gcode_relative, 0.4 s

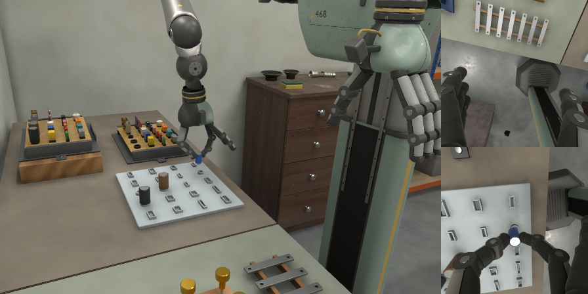R 405 -182 59, -9 0 -100, -98 15 9, 10, tips 0 -15 144, 23 94 137, 0 13 146, -23 94 136. L 399 313 272, 0 1 -100, 0 -100 -1, 126, tips 0 76 145, 23 -74 147, 0 -74 147, -23 -74 147. Base. Camera 860 598 433, -52 -77 -37, -84 55 3

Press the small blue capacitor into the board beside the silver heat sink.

T1 G91 G1 X20.9 Y-73.4 Z28.9 A0.3 B0.3 C0.0 S0.0
T1 M100 (index) 0.0 -7.9 4.7
T1 M100 (ring) 0.0 -8.5 4.6
T2 G91 G1 X-0.1 Y-0.4 Z0.1
